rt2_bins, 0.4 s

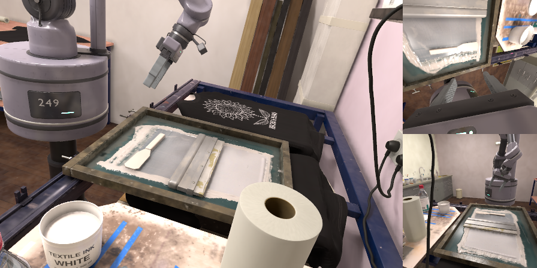R 256 275 1207, 10 -50 -86, 85 -40 33, 75. Camera 1062 75 1469, -80 40 -45, 37 92 15

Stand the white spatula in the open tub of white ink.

0 123 134 100 104 141 178 100
